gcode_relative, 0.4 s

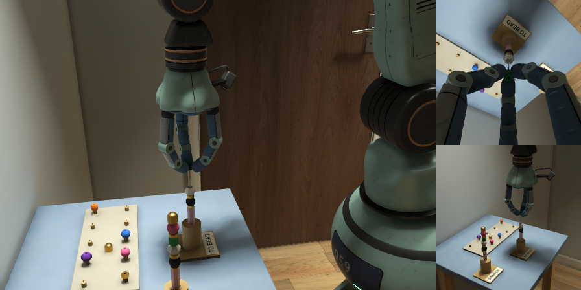R 344 -43 161, 0 0 -100, 7 100 0, 8, tips 0 -12 146, 10 6 147, -10 6 146. Camera 515 535 434, -33 -87 -38, -93 36 0

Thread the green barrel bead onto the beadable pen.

G91 G1 X0.1 Y0.0 Z-21.9 A0.0 B0.0 C0.0 S0.0
